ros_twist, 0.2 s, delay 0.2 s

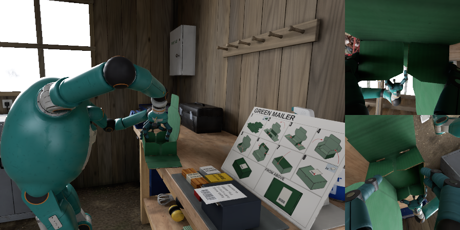R 437 -143 108, 5 45 -89, -92 37 13, 81, tips 0 -50 145, 12 44 147, -12 52 146. L 487 90 42, -10 -88 -47, 99 -11 -1, 126, tips 0 92 134, 12 -83 140, -12 -84 139. Base. Camera 187 -1156 375, 31 94 -16, 95 -31 1

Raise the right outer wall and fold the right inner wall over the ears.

right_twist: {linear: {x: -0.069, y: -0.130, z: 0.009}, angular: {x: 0.49, y: 0.52, z: -1.18}}
right_gripper: {position: 0.072}
right_thumb: {thumb_x: 0.000, thumb_y: 0.000, thumb_z: 0.000}
right_index: {index_x: 0.000, index_y: 0.000, index_z: 0.000}
right_middle: {middle_x: 0.000, middle_y: 0.000, middle_z: 0.000}
left_twist: {linear: {x: 0.000, y: 0.000, z: 0.000}, angular: {x: 0.00, y: 0.00, z: 0.00}}
left_gripper: {position: 0.126}
left_thumb: {thumb_x: 0.000, thumb_y: 0.000, thumb_z: 0.000}
left_index: {index_x: 0.000, index_y: 0.000, index_z: 0.000}
left_middle: {middle_x: 0.000, middle_y: 0.000, middle_z: 0.000}
cmd_vel: {linear: {x: 0.000, y: 0.000}, angular: {z: 0.00}}
